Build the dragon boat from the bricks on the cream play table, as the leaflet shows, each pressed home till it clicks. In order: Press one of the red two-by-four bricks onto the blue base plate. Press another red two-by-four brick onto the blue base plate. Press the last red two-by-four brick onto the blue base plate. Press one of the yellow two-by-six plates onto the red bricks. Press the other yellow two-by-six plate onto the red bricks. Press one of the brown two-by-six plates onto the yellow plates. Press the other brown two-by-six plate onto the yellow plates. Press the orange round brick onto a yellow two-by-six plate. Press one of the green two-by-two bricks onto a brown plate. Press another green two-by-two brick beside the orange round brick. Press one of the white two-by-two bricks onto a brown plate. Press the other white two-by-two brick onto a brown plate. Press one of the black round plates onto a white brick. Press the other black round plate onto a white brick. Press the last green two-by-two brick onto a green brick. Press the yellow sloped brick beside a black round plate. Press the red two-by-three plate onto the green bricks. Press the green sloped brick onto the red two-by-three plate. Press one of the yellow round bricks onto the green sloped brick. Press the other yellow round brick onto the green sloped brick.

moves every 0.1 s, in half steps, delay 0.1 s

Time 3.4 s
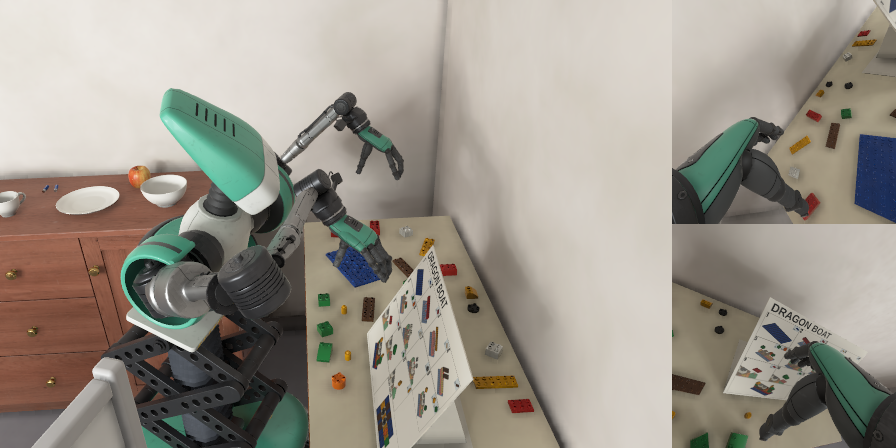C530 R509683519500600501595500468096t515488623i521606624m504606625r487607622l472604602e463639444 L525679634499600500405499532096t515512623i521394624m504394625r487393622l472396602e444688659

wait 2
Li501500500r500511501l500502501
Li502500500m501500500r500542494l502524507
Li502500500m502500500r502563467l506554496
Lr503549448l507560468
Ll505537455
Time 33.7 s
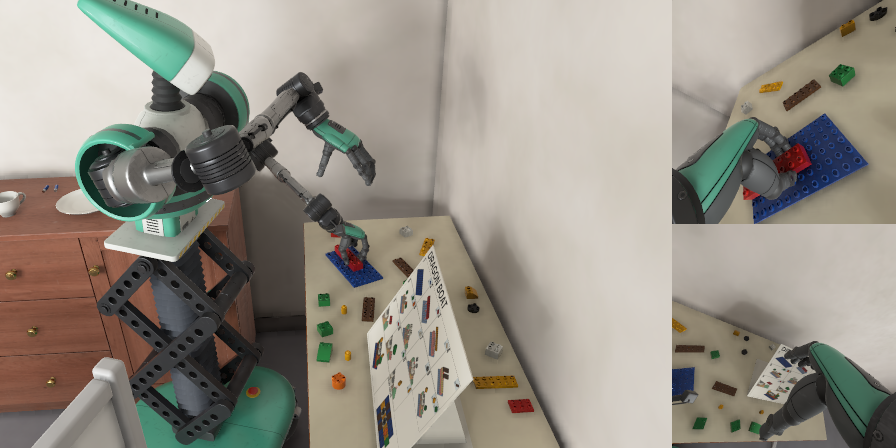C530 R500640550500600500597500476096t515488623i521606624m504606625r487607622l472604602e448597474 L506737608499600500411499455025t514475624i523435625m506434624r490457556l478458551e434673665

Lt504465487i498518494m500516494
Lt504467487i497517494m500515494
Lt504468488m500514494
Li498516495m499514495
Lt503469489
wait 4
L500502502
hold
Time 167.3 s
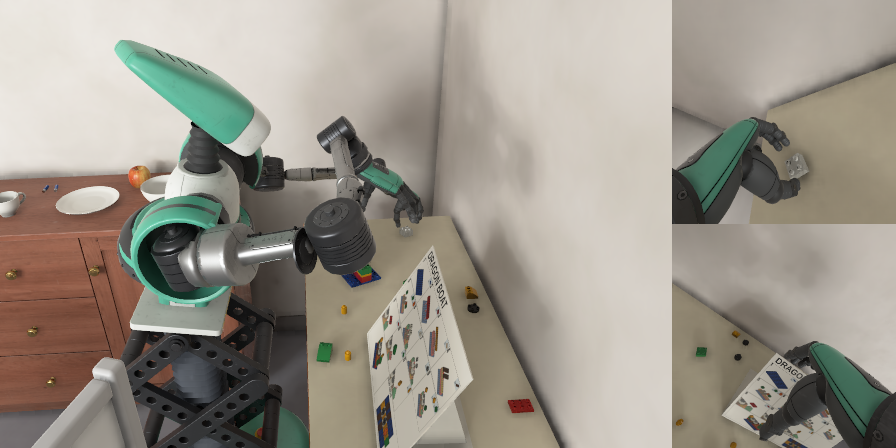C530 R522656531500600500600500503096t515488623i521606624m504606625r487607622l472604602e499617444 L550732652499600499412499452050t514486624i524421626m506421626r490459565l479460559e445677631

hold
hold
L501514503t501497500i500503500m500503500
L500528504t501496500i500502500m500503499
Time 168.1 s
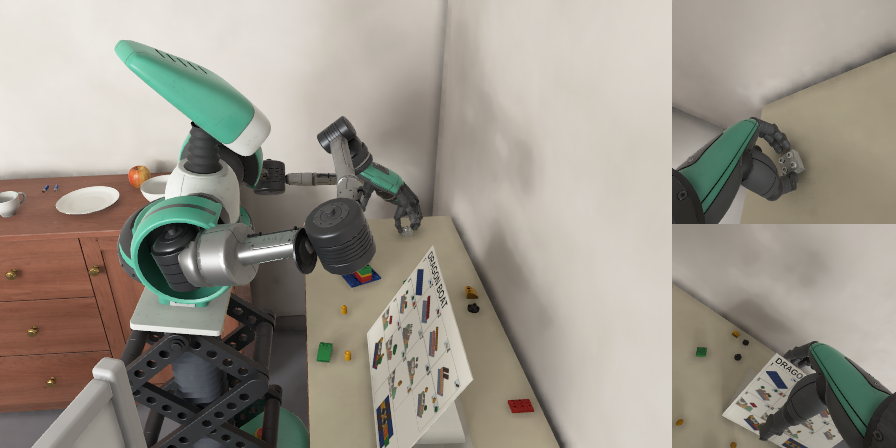C530 R522656531499600500600501503096t515488623i521606624m504606625r487607622l472604602e499617444 L550738653499600499412498452038t515479624i524425625m506425625r490459565l479461559e446679630

L500502500
L500500500t500501500
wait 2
Lt500496500i500502500m500503500
L499498502t500490500i500508500m500509500
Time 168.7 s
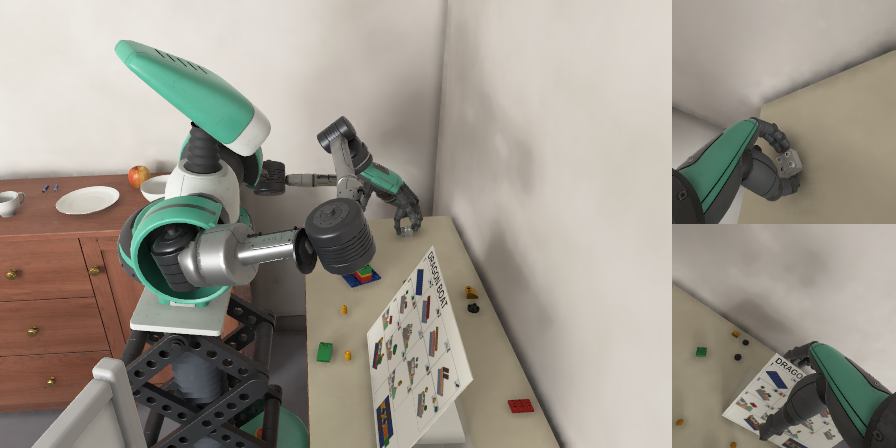C530 R522656531499600500600501503096t515488623i521606624m504606625r487607622l472604602e499617444 L550739653499600499412499452044t515483625i524424625m506424625r490459566l479461559e446680629

Lt500487500i500511500m500512500
L500496500t500493500i500511500m500507500
L499484497t501489497i500503499m500505498r500500499
L498468496t503472489i498509496m499511494r500500497l501499498
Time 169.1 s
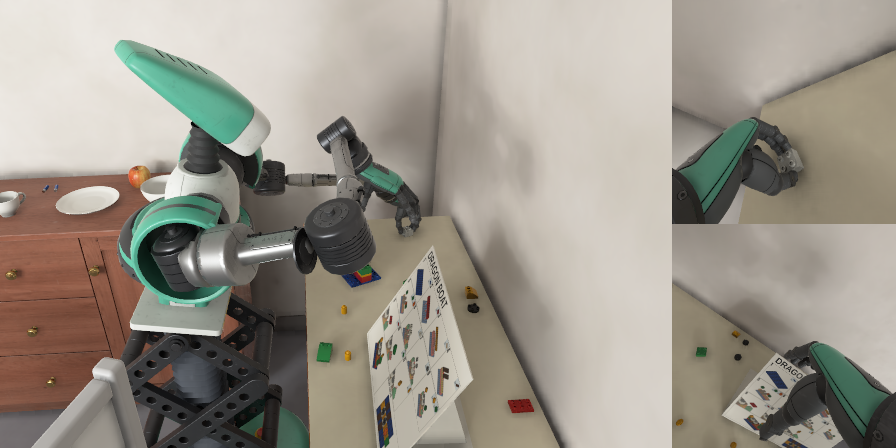C530 R522656531499600500600501503096t515488623i521606624m504606625r487607622l472604602e499617444 L550739653499600499412499452028t515476625i524432626m507432626r490459566l479461559e446680629

L489450491t505460481i498516494m499517491
L478438483t504462482i498519494m499519491r500500497l501499497
L458440469500502500500t504462482i498522493m499522491r500500497
L437450457i497522493l500500498
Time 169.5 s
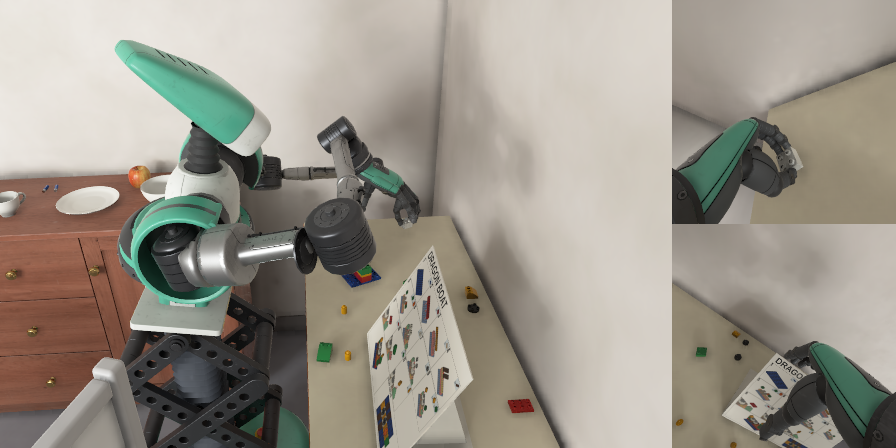C530 R522656531499600500600501503096t515488623i521606624m504606625r487607622l472604602e499617444 L548729651499600500412499452025t516471624i524431625m506431625r490459563l479460557e442676633

L424464447500502500500r500500497l500500498
L419478440499504502500
L419492437i498520493m499520491r500499497l500499498e428488505
L418498439497504501500t503462483l500499498
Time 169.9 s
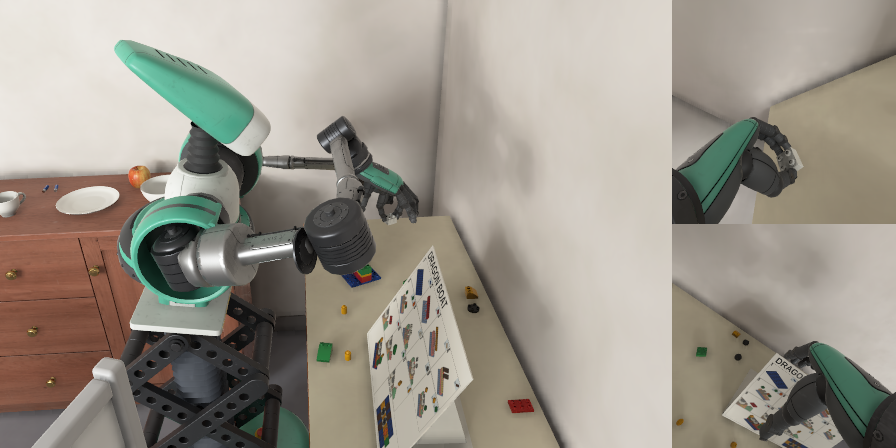C530 R522656531499600500600501503096t515488623i521606624m504606625r487607622l472604602e499617444 L533720641500600501412500453025t516472624i523431625m506432625r490459560l479460554e426668639

L417500440
L416502442499502502500t503463483r500499498l500499498
L418504446
L425508450499502502500
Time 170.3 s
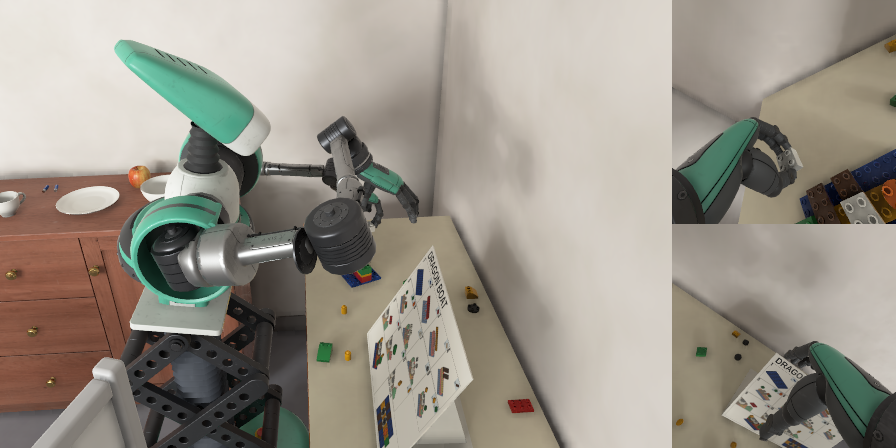C530 R522656531499600500600501503096t515488623i521606624m504606625r487607622l472604602e499617444 L515720628500600500411500455025t515472624i524432625m505432625r490458558l478459552e409672634

L439512458499502502500t504464484i497519494m500519492r500499499
L453516469
L473520482
L488520493499502502500
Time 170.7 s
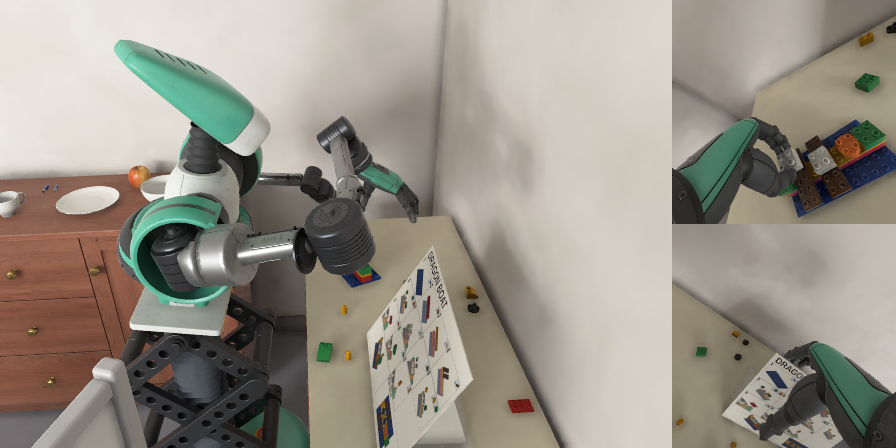C530 R522656531499600500600501503096t515488623i521606624m504606625r487607622l472604602e499617444 L501722619500600500410500456025t515472624i523432625m506432625r490457556l478458551e396675627

L498514499
hold
hold
L498498499
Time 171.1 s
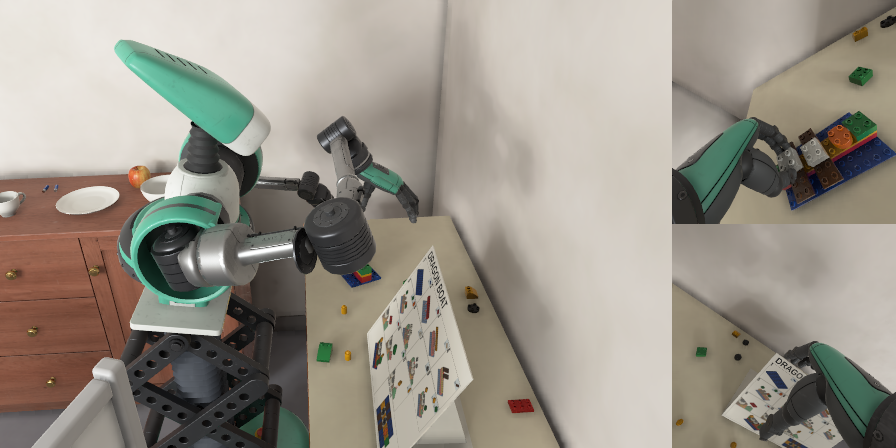C530 R522656531499600500600501503096t515488623i521606624m504606625r487607622l472604602e499617444 L500725618499600500410499456025t515472624i523431625m506432625r490457556l478458551e395675626

hold
hold
hold
L495508504501502498500e491494499
L491514508499504497500
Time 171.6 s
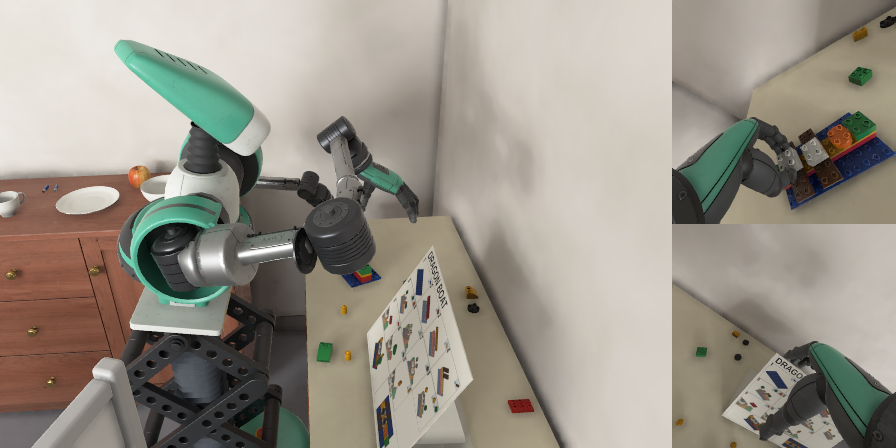C530 R522656531499600500600501503096t515488623i521606624m504606625r487607622l472604602e499617444 L500725618499600500410499457025t515472624i523431625m506432625r490457556l478458551e395675626

L492514507
L496508502501502498500
L500506500
hold
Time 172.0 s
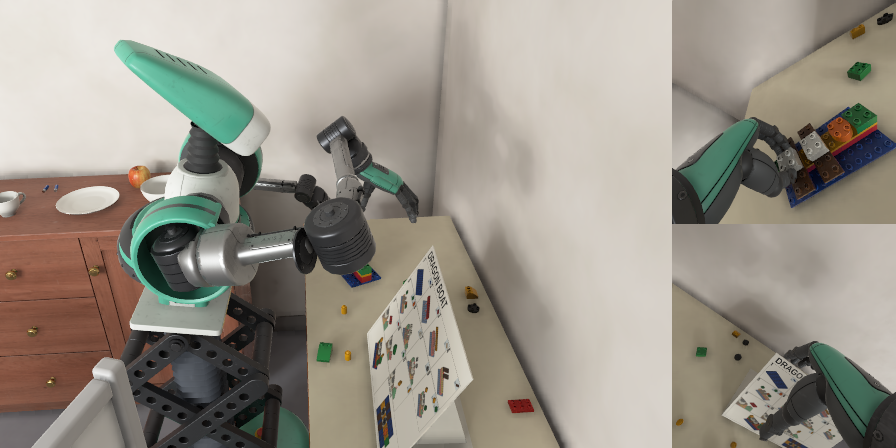C530 R522656531500600500600500503096t515488623i521606624m504606625r487607622l472604602e499617444 L499728619501600500409501458025t515472624i523432625m506432625r490457556l478458551e392674625

hold
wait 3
L502500501
hold
Lt503464485
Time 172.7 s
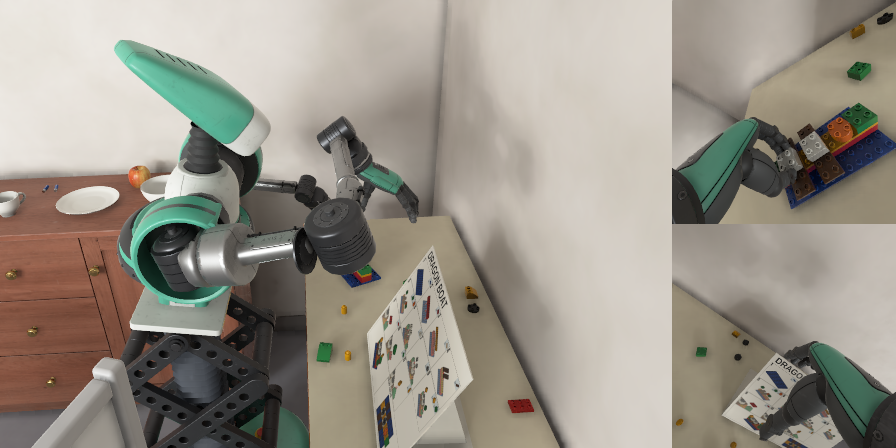C530 R522656531500600500600500503096t515488623i521606624m504606625r487607622l472604602e499617444 L499728619501600500409501458025t515472624i523432625m506432625r490457556l478458551e392674625

hold
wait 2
L500506500
L500512500
L500518500
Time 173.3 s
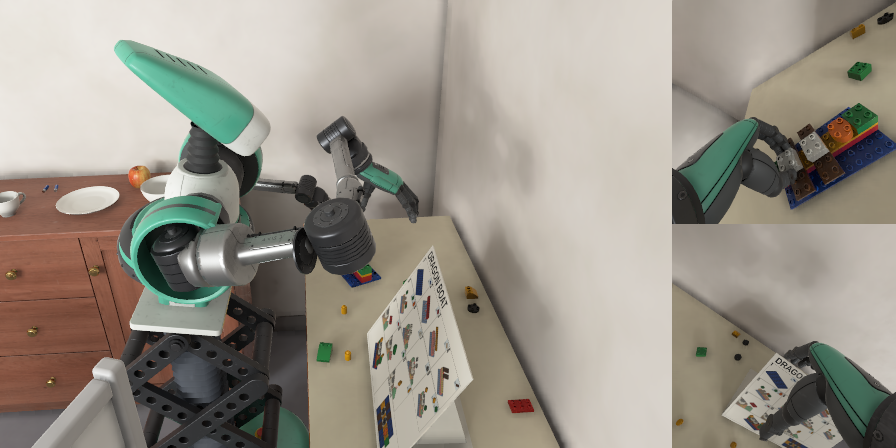C530 R522656531500600500600500503096t515488623i521606624m504606625r487607622l472604602e499617444 L499728619501600500409501458025t515472624i523432625m506432625r490457556l478458551e393674625

L500522500
hold
Lt505462483
L499510502
L499506502
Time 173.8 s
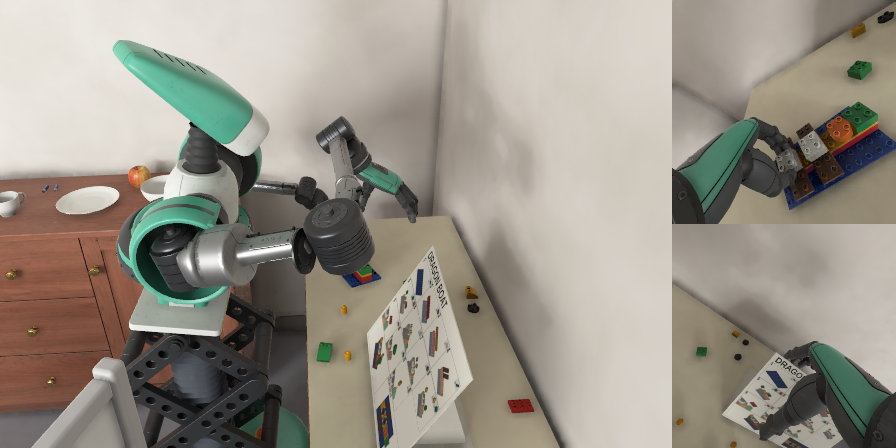C530 R521656531500600500600500503096t515488623i521606624m504606625r487607622l472604602e499617444 L499729619501600500409501458025t515472624i523432625m506432625r490457556l478458551e393675625

L500502500
L500498500
hold
hold
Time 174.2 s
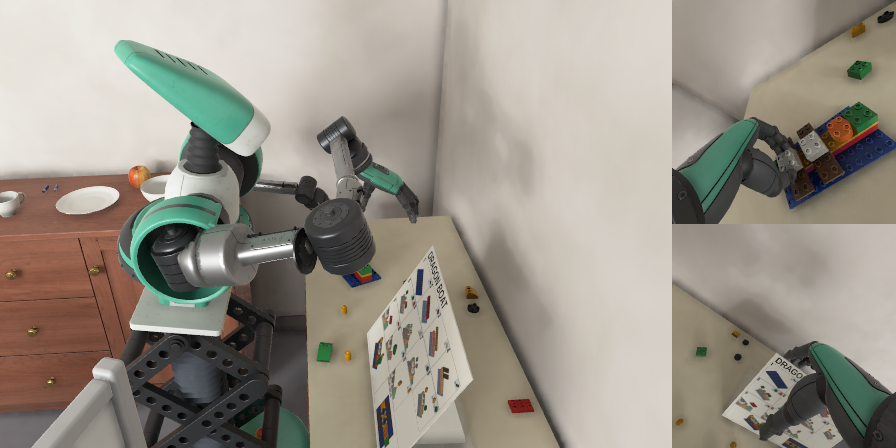C530 R522656531499600500600501503096t515488623i521606624m504606625r487607622l472604602e499617444 L499729619501600500409501458025t515472624i523432625m506432625r490457556l478458551e393675625

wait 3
L498498499t502480494i499510498m500510497
Lt500499500i500501500m500501500
L500498500t500501500i500499500m500499500
L500496500t500501500i500499500m500499500
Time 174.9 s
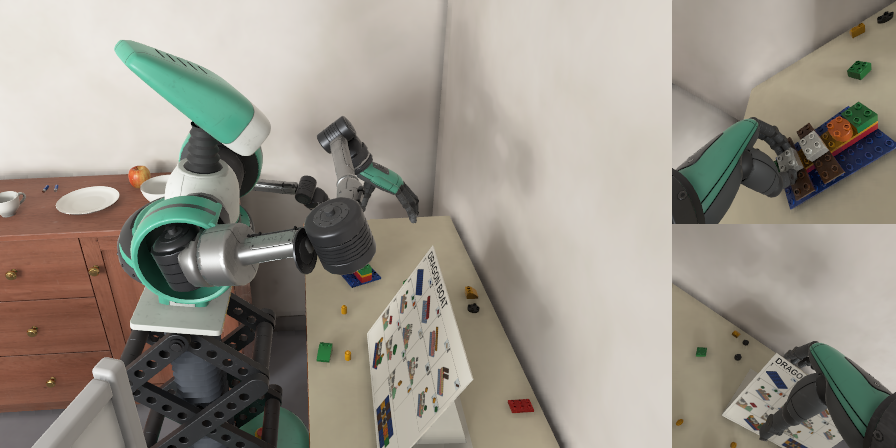C530 R522656531500600500600500503096t515488623i521606624m504606625r487607622l472604602e499617444 L499729619501600500409501458028t515474625i523431625m506431626r490457556l478458551e392675625

L500488500t500501500i500498500m500498500
L500476500t500502500i500498500m500498500
L500464500499500502500t500510500i500492500m500492500r500501502l500501503
L501456498501500503500t500508500i500493500m500494500r500502506
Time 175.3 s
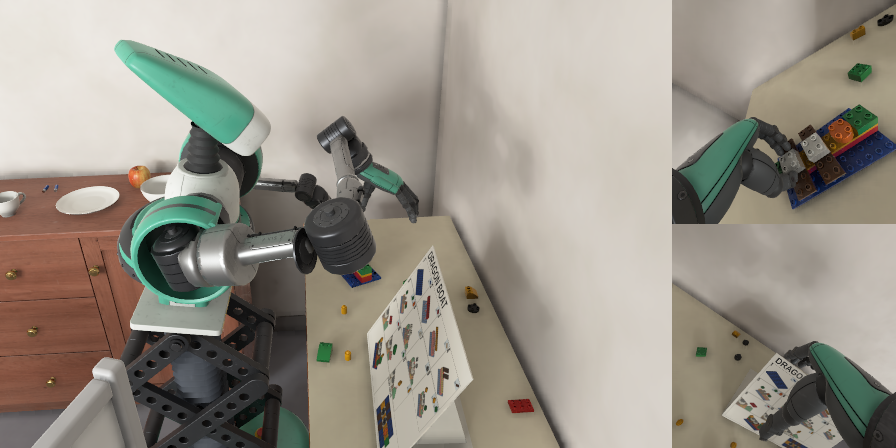C530 R522656531499600500600501503096t515488623i521606624m504606625r487607622l472604602e499617444 L499726619501600500409501458032t515476625i523429625m506429626r490457556l478458551e392674625

L503456499501500503500i501497500r500501505l501502506e508488514
L502462501t500501500r500501503e507488511
L500478500r500500502l500500503
Lr500500502l500500502
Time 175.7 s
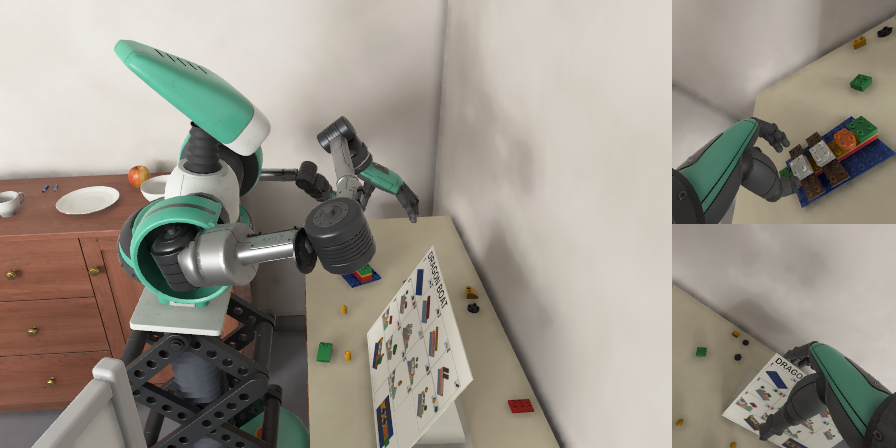C530 R522656531500600500600500503096t515488623i521606624m504606625r487607622l472604602e499617444 L499717619499600500409499458045t515483625i524423625m506423626r490459562l479461557e394672628

Ll500500502
Lr500500502
hold
Lt500503500i499496501m499505498
Lt500511501i497486501m499518487
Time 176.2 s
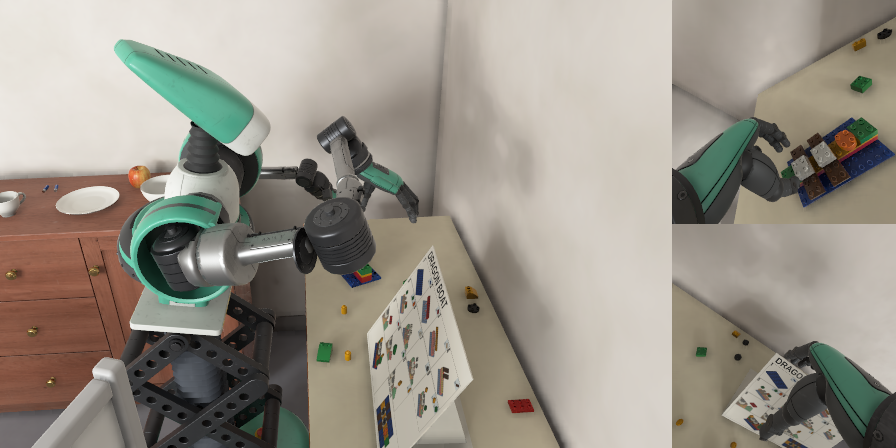C530 R522656531499600500600501503096t515488623i521606624m504606625r487607622l472604602e499617444 L499717619499600500409499458045t515483625i524423626m506423626r490459565l478461559e394672628

Lt500521500i495477500m499530468r500500501
Lt500524498i493477497m500525459r500501501
Lt500518498i494486497m501513468
Lt500509498m501503482
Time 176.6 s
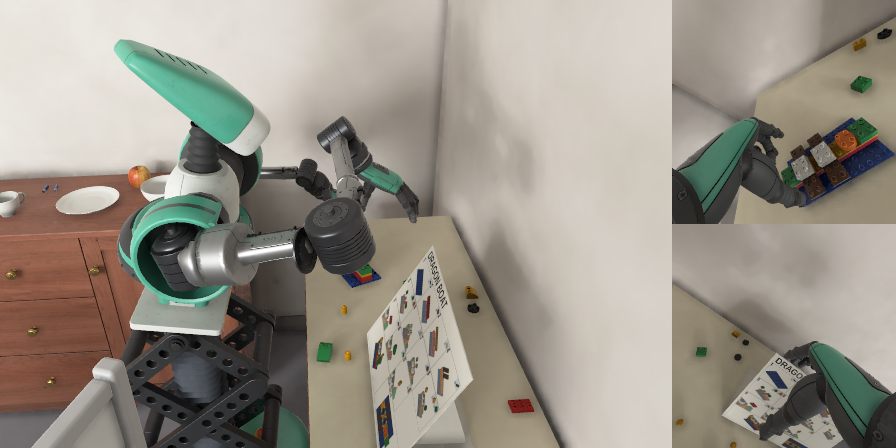C530 R522656531499600500600500503096t515488623i521606624m504606625r487607622l472604602e499617444 L499717619499600500409499458065t515507624i517398625m505455587r490460566l478461559e394672628

Lm501500492
Lm500500496
hold
hold
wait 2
